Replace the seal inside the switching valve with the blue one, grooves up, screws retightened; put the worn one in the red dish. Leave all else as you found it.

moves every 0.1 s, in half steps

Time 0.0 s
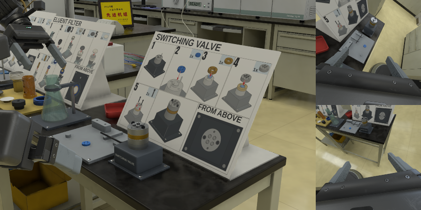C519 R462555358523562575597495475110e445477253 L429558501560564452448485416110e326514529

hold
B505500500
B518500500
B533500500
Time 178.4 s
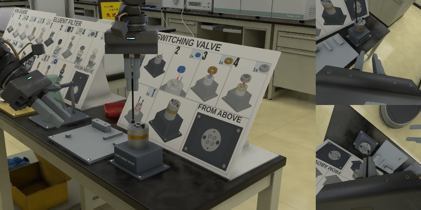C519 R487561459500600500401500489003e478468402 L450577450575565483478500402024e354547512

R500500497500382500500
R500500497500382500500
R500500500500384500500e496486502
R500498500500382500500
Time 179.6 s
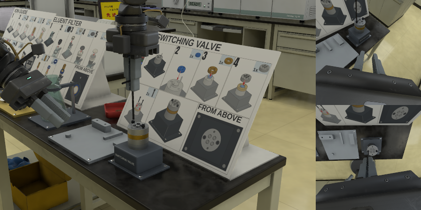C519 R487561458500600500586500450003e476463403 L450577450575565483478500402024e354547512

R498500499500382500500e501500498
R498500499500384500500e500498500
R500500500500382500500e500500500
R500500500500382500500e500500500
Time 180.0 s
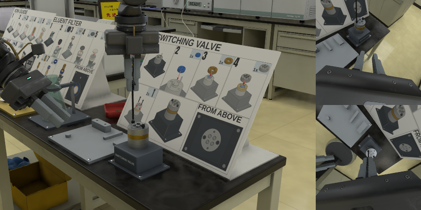C519 R487561458500600500595500530003e476463403 L450577450575565483478500402024e354547512

R500500500500384500500e500500500
R500500500500386500500e500500500
R500498500500396500500
R500498500500416500500
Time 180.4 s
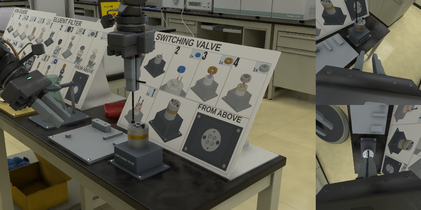C519 R487561459500600500548500588003e476462403 L450577450575565483478500402024e354547512

R500498500500450500500
hold
hold
R500500497500500500500
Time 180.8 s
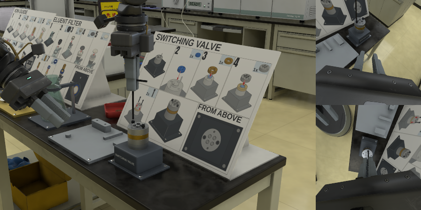C519 R487561459500600500535500594003e475461404 L450577450575565483478500402024e354547512

hold
R500500500
hold
R500504500
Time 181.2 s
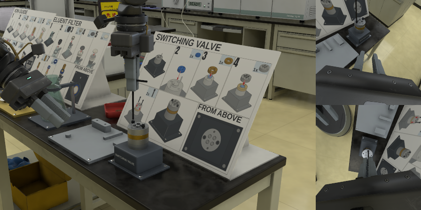C519 R487561459500600500535500594003e475461404 L450577450575565483478500402024e354547512

hold
R501504498
R500504500
R500506500
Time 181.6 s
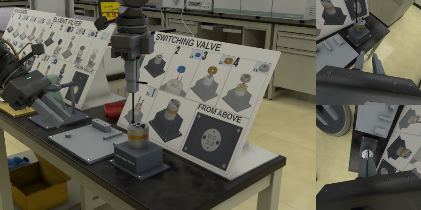C519 R487562458500600500535500594003e475461404 L450577450575565483478500402024e354547512

R500506500
hold
hold
R500500500500540500500
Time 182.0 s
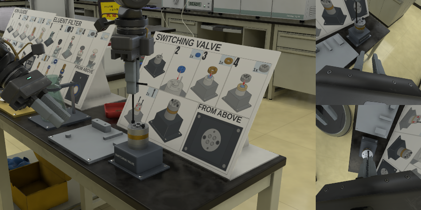C519 R487563458500600500536500593003e475462404 L450577450575565483478500402024e354547512

R499500502500582500500
R500500500500610500500
R500500500502614501500
R500500500502616501500
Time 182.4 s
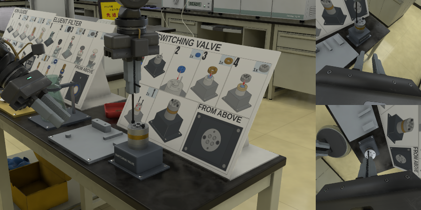C519 R487563458500600500591500542003e477467403 L450577450575565483478500402024e354547512

R500500500500616500500
R499500502500618500500
R500500500500620500500 L500500500
R500500500500616500500e504512498
